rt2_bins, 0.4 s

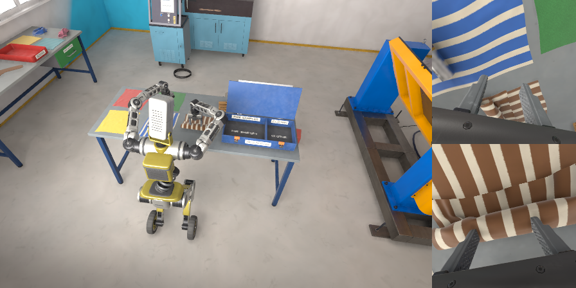R 470 -133 47, 0 0 -100, -2 -100 0, 80. L 568 98 123, 0 -17 -99, 81 -57 10, 50. Base. Camera -967 -460 1386, 68 7 -73, 13 -99 2

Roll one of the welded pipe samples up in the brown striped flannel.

0 142 128 129 128 128 128 69 128 128 128 128 128 128 139 128 128 128
